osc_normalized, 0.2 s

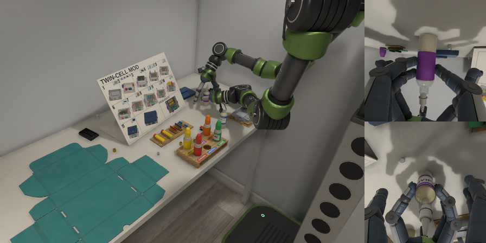R 602 -94 882, 0 0 -100, -17 -98 0, 126, tips 0 -75 145, 12 73 147, -12 74 147. L 598 -93 878, 84 -32 -43, 35 94 0, 24, tips 0 22 146, 12 -19 146, -12 -20 146. Base. Camera -121 891 1545, 55 -61 -57, -73 -69 3

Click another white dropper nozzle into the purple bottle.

[-0.003, -0.001, -0.061, 0.000, 0.000, 0.000, -1.00, 0.000, 0.000, 0.000, 0.000, 0.000, 0.000, 0.000, 0.000, 0.000, 0.000, 0.000, 0.000, 0.000, 0.000, 0.000, 0.85, 0.000, 0.000, 0.000, 0.000, 0.000, 0.000, 0.000, 0.000, 0.000, 0.000, 0.000, 0.000]
